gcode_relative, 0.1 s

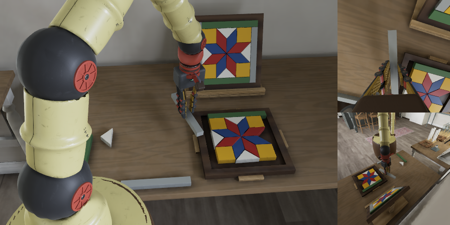R 505 -309 84, 0 1 -100, 31 -95 -1, 24. Base. Camera -317 -177 870, 72 -6 -70, -8 -100 0

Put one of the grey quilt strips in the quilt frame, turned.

G91 G1 X-16.8 Y-13.3 Z-2.4 A0.0 B0.0 C-3.5 S16.1
